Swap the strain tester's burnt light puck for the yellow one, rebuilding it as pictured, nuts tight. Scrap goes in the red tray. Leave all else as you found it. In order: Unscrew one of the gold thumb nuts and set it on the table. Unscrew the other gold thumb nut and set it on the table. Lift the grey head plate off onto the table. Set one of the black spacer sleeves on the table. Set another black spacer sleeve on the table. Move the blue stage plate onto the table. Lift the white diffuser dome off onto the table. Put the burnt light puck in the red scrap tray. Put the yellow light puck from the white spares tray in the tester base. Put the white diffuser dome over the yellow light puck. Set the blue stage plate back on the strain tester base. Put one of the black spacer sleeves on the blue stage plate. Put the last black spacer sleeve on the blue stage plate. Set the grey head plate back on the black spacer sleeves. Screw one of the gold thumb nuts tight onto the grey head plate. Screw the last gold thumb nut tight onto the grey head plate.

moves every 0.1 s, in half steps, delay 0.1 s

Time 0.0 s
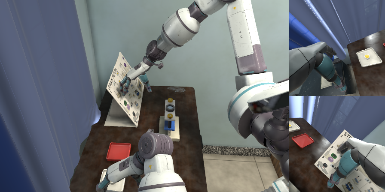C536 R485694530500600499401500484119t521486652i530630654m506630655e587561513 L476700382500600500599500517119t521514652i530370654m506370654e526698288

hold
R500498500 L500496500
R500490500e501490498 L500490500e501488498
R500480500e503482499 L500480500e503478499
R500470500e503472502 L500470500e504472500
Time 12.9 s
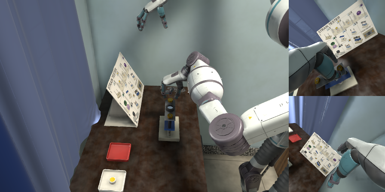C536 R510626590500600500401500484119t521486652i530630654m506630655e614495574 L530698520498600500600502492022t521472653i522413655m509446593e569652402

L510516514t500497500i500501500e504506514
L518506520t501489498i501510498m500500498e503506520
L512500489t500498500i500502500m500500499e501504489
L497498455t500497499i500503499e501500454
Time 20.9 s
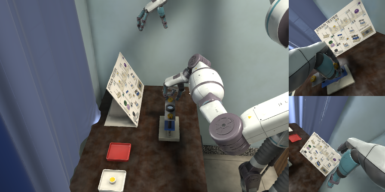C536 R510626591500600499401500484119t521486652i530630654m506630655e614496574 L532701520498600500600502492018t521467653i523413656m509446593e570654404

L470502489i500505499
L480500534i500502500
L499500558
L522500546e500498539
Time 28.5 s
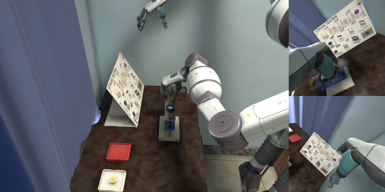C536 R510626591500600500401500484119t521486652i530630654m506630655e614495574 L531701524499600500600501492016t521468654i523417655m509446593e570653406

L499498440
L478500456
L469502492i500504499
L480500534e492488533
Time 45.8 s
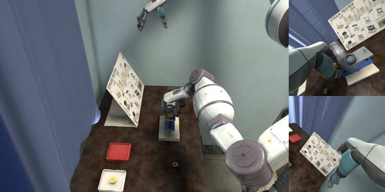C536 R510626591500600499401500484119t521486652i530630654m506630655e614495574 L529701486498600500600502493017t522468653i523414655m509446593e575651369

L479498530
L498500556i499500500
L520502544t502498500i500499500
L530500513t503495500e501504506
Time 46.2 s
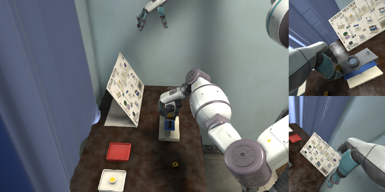C536 R510626590500600500401500484119t521486652i530630654m506630655e614495574 L526701489499600500600501492019t519471654i523417655m509446593e573651372

L521500470t501498500e508496469
L501498442e513492447
L480502454i500501500e508492461
L470502489e496494493
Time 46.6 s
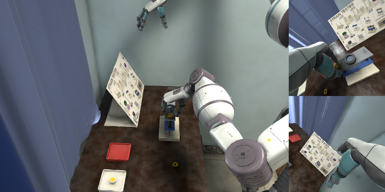C536 R510626591500600500401500484119t521486652i530630654m506630655e614495574 L529701486498600500600502493017t522467653i523414655m509446593e575651369

L479500532e488498532
L499500558e487504553
L520500544e493508537
L532502510t503495499
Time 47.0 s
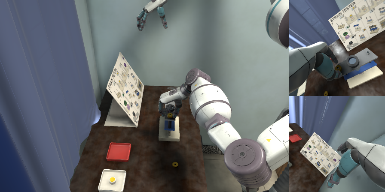C536 R510626590500600500401500484119t521486652i530630654m506630655e614495574 L525701489499600500600501492020t519471654i523417655m509446593e573650372

L523502467
L501498442
L478500456t500501500
L470500489e494486493
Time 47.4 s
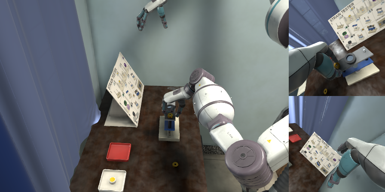C536 R510626591500600500401500484119t521486652i530630654m506630655e614495574 L529701486498600500600502493016t522466653i523413656m509446593e575652368

L477498533e483490531
L497500559e484502552
L522502544
L532500510t504495500
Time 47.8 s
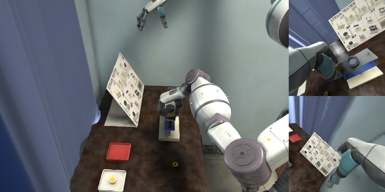C536 R510626590500600500401500484119t521486652i530630654m506630655e614495574 L525701489499600500600501492020t519472653i523417655m509446593e573650372

L523500467t501498500
L503500441t500499500e513494447
L478500454e505486462
L468502490
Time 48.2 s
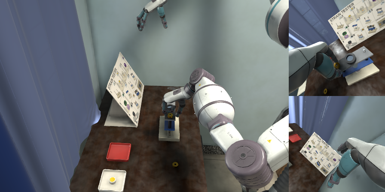C536 R510626591500600500401500484119t521486652i530630654m506630655e614495574 L529701486498600500600502493018t522467653i523413656m509446593e575651368

L478502535
L499500558
L522500544e493506537
L530500511t504495500e502504506
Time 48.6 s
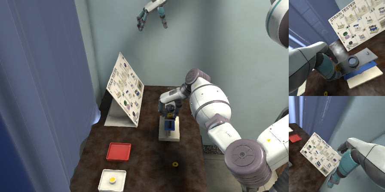C536 R510626590500600500401500484119t521486652i530630654m506630655e614495574 L526701489499600500600501492020t518471654i523417655m509446593e573651373

L521500468t501498500e510500468
L503500441e513496447
L480500454e506490461
L470502489
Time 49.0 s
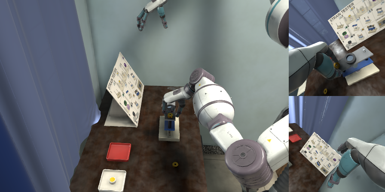C536 R510626591500600500401500484119t521486652i530630654m506630655e614495574 L529701486498600500600502493017t522467653i523413656m509446593e575651368

L477498533
L499500560
L520500546
L530500511e502504506
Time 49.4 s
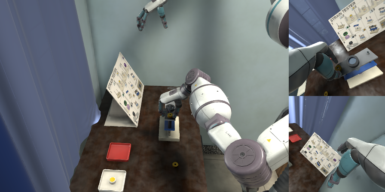C536 R510626590500600500401500484119t521486652i530630654m506630655e614495574 L526701489499600500600501492019t518471654i523417655m509446593e573651373

L520500466e508496467
L501498442e513492445
L480500456e507492463
L470502489e497492495
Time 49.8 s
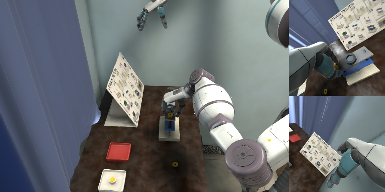C536 R510626591500600500401500484119t521486652i530630654m506630655e614495574 L529701486498600500600502493017t521467653i523414655m509446593e575651368

L479502532e488498532
L499500558e485504553
L520500546
L530500511
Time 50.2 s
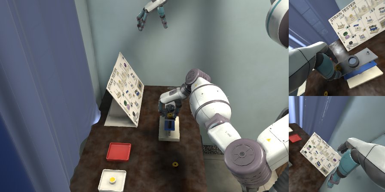C536 R510626590500600500401500484119t521486652i530630654m506630655e614495574 L526701489499600500600501492020t518471654i523417655m509446593e573650372

L523500467
L503500441
L480500456e505486462
L468500490
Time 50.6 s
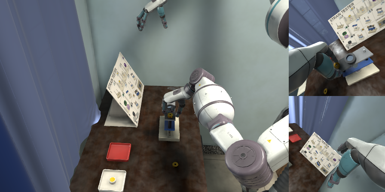C536 R510626591500600500401500484119t521486652i530630654m506630655e614495574 L529701486498600500600502493017t521467653i523413656m509446593e575652368

L477498533
L499502558
L520500546t503499500
L530500511t504496500e502504506
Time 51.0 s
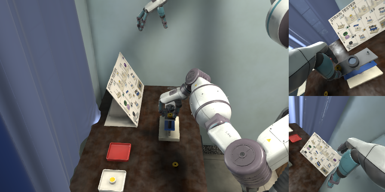C536 R510626590500600500401500484119t521486652i530630654m506630655e614495574 L526701489499600500600501492019t518471654i523417655m509446593e573651372

L523500467t501498500e508498467
L501500442t500499500e513492447
L480502456
L470500489
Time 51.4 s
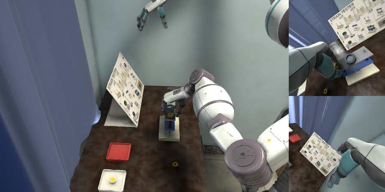C536 R510626591500600500401500484119t521486652i530630654m506630655e614496574 L529701486498600500600502493017t522467654i523413656m509446593e574651368

L479500532
L499500558
L520500546e491506537
L530500511t504496499
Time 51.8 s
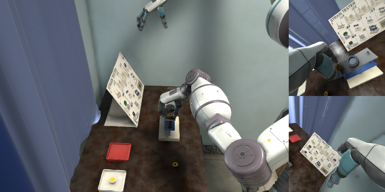C536 R510626590500600500401500484119t521486652i530630654m506630655e614495574 L526701489499600500600501492019t518471654i523417655m509446593e573651372

L521500468
L503500441
L480500456t499500500
L470500489i499504499e494488493
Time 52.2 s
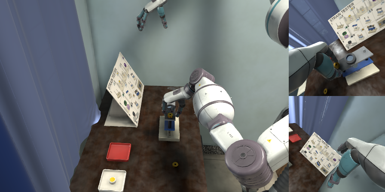C536 R510626591500600500401500484119t521486652i530630654m506630655e614495574 L529701486498600500600502493017t522467653i523413656m509446593e575651368

L477500533e483492531
L495500559e483500554
L504502547t503499500
L499500519t505495500
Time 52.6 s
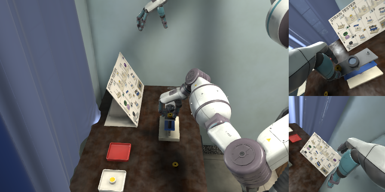C536 R510626590500600500401500484119t521486652i530630654m506630655e614495574 L525701489499600500600501492020t517472653i523417655m509446593e573650372

hold
Lt501499500
L501500498
Lt499500500
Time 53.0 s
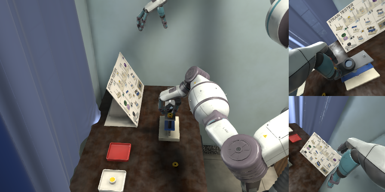C536 R510626590500600500401500484119t521486652i530630654m506630655e614495574 L525701491498600500600502493015t522467653i523417655m509446593e572650375

L511500501
L527500499t498500500
L528500480t499500500
L512500451
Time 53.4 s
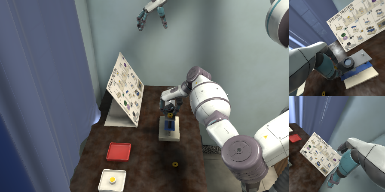C536 R510626591500600500401500484119t521486652i530630654m506630655e614495574 L528701492498600500600502493015t521467653i523417655m509446593e573651374

L488500447e508488452
L472502470e498484476
L472500511i500502500
L488500551
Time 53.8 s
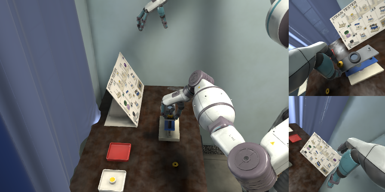C536 R510626590500600500401500484119t521486652i530630654m506630655e614495574 L527701483498600500600502493016t521467653i523417655m509446593e575650367

L510500555
L528500530t503496499
L528500487e506502484
L512500449e510492452
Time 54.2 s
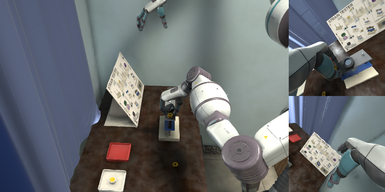C536 R510626591500600500401500484119t521486652i530630654m506630655e614495574 L528701492499600500600501493016t521468653i523417655m509446593e573652374

L488498445
L474502470
L472500513
L487500553
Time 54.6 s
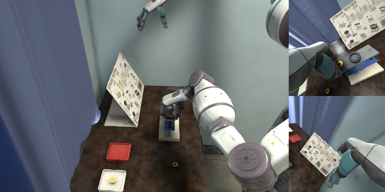C536 R510626590500600500401500484119t521486652i530630654m506630655e614495574 L527701483498600500600502493016t521467653i523416655m509446593e575650367

L510500555e488504549
L528500528e495504522
L528500487t501498500
L514502449
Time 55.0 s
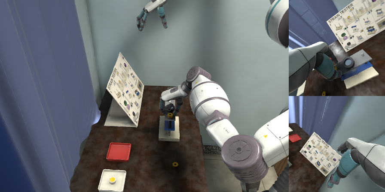C536 R510626591500600500401500484119t521486652i530630654m506630655e614495574 L528701492498600500600502493016t521468653i523417655m509446593e573651374

L494498454
L488500493
L489500521
L494498518
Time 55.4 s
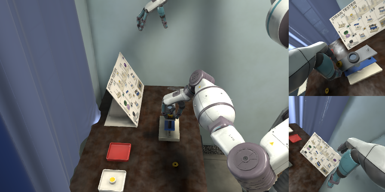C536 R510626589500600500401500484119t521486652i530630654m506630655e614495574 L528701485498600501600502493016t522467653i523416655m509446593e575651368

L497498505
hold
Lt500498500i501505500
Lt500496500i501506500
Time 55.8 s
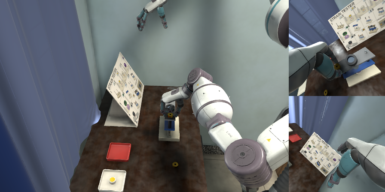C536 R510626591500600500401500484119t521486652i530630654m506630655e614495574 L527701487498600500600502493016t522467653i523417655m509446593e574651370

L500502500i501506500
Lt500496500i500501499
Lt500499500i500504499
Lt501494499i501509498m500500497
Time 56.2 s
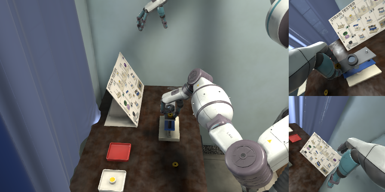C536 R510626590500600500401500484119t521486652i530630654m506630655e614495574 L527701487498600500600502493011t521464653i523421655m509446593e574651370

Lt501490497i502514496m500501496
Lt501488497i502514496
Lt501488497i502514496m500500496
Lm500500496
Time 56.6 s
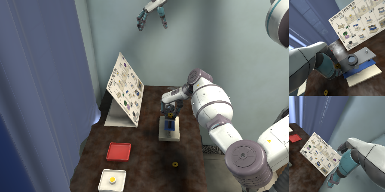C536 R510626590500600500401500484119t521486652i530630654m506630655e614495574 L527701487498600500600502493009t521463653i523422655m509446590e574651370

Lt502488497m500500496
Lm500500496
L500500500
L498498501m500500496
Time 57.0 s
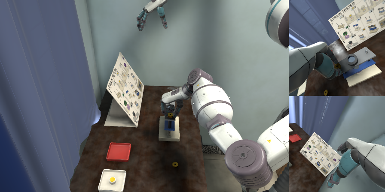C536 R510626590500600500401500484119t521486652i530630654m506630655e614495574 L527701487498600500600502493009t521463653i523422655m509446585e574651370

hold
L500496500m500500497
L500496500e496492499
L500494500m500499498
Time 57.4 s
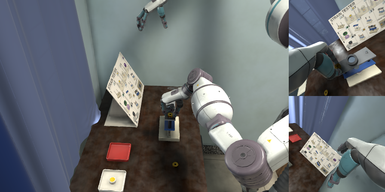C536 R510626590500600500401500484119t521486652i530630654m506630655e614495574 L527701487498600500600502493009t521463653i523423655m509446581e574651370

hold
L500496500
L500492500
L500482500
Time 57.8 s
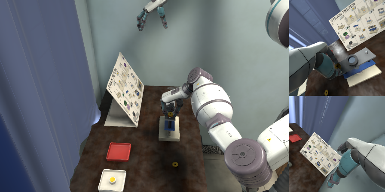C536 R510626590500600500401500484119t521486652i530630654m506630655e614495574 L527700487498600500600502493009t521463653i523423655m509445579e573650370

L502472499
L505468486
L509470463e503482462
L513492439500502500500e516488440
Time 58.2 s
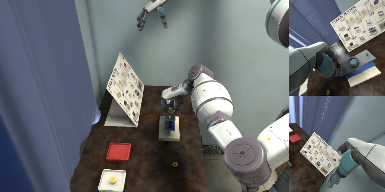C536 R510626590500600500401500484119t521486652i530630654m506630655e614495574 L528694486498600500600502493009t521463653i523423655m509445579e573648369

L516526426e531502428
L516560434e541518436
L510580452e540526457
L506590467e536530472
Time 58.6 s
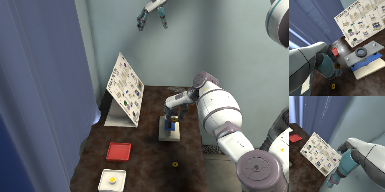C536 R510626590500600500401500484119t521486652i530630654m506630655e614496574 L531699472498600500600502492009t521463653i523423655m509445579e579648355

L508598473e536534478
L506592476e535532483
L504588476e533528485
L505582480e529526491
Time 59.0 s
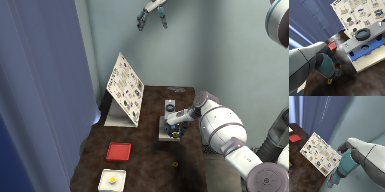C536 R510626591500600500401500484119t521486652i530630654m506630655e614495574 L532719466498600500600502492009t521463653i523423655m509445579e586655350

L505574486e522526498
L500560494
L500544500
L501526502t501494499i501507499
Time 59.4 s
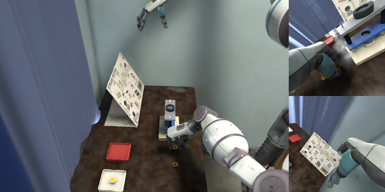C536 R510626590500600500401500484119t521486652i530630654m506630655e614495574 L533735463498600500600502492009t521463653i523423655m509445579e591661350

L500510500t501500500i500501500
Lt500501500i500499500
hold
L500502500t500501500i500499500
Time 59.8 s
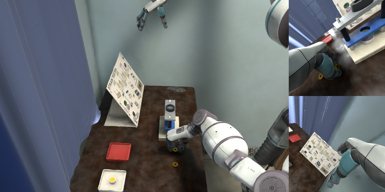C536 R510626590500600500401500484119t521486652i530630654m506630655e614495574 L533738463498600500600502492012t522465653i523421655m509445579e593662351

hold
L500494500t500502500i500498500
L500482500t500506499i499494499m500500502
L500466500t500509500i499491500m500503505e490484494
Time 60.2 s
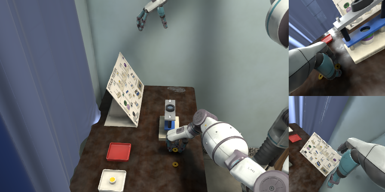C536 R510626590500600500401500484119t521486652i530630654m506630655e614495574 L533738463498600500600502492013t521466653i523420655m509445579e593662350

L502456499t500511500i498489500m500502509e486478493
L500458500t500511501i499488500m500501509
L500468500t500510500i499489499m500499507
L500480500t500506500m500498505
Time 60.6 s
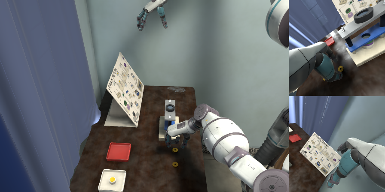C536 R510626590500600500401500484119t521486652i530630654m506630655e614495574 L533730463498600500600502492030t521478653i522408655m509447587e591659349

L500490500i500497500
hold
Lm500500501
hold
Lt500501500i500498500m500500501
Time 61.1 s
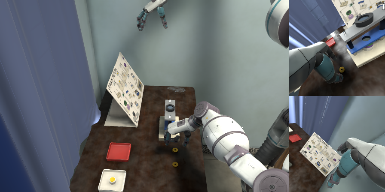C536 R510626590500600500401500484119t521486652i530630654m506630655e614495574 L533727463498600500600502492040t521484653i521401655m509446593e590658349

Lt500507501i502490501m499499514
Lt500517501i505484501m498487538
Lt500525499i508479500m499452556
Lt500523497i508483499m501429545
Lt500514498i507489499m502447522
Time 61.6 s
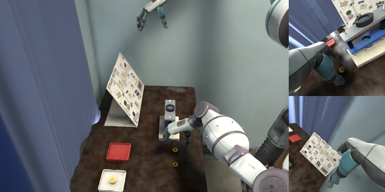C536 R510626590500600500401500484119t521486652i530630654m506630655e614495574 L533727463498600500600502492071t521500654i526385656m507432633e590658349

Li505492498m502467503
Lm501487500
Li501497499
L499490502t500497501i500506501m500508500
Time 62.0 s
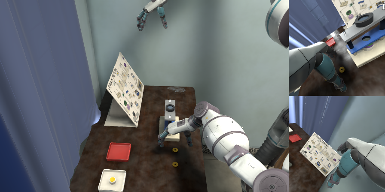C536 R510626590500600500401500484119t521486652i530630654m506630655e614495574 L533727463498600500600502492119t521513652i534371654m509373655e590658349

L498476509t500494501i500510501m500511499
L498454515t500491501i500512501m500511500
L499434521t500489501i500511500m500508500e472476511
L499416529t500490500i500510500m500509500e463468518
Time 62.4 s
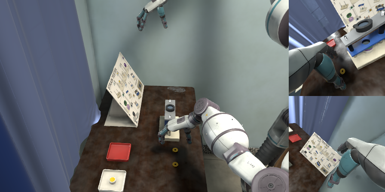C536 R510626590500600500401500484119t521486652i530630654m506630655e614495574 L533722464498600500600502492106t521507653i534381655m509381654e589657349

L497406536t500489500i500511500m500510500e459468527
L496408549t500489500i500510500m500511500e457472542
L494422566t500489500i500505500m500505500e454478563
L493444584t500496500i500503500m500505500e454488584
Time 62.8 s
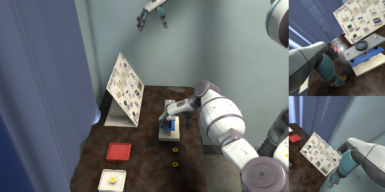C536 R510626590500600500401500484119t521486652i530630654m506630655e614495574 L532703472498600501600502492080t521494653i534394655m509393654e580650355

L492468597t500497500e459498597
L491488600t500501500m500501500e468504599
L491494591t500496500i500503500m500502500e476502591
L494498572500498500500t500498500i500501500m500501500e486500572
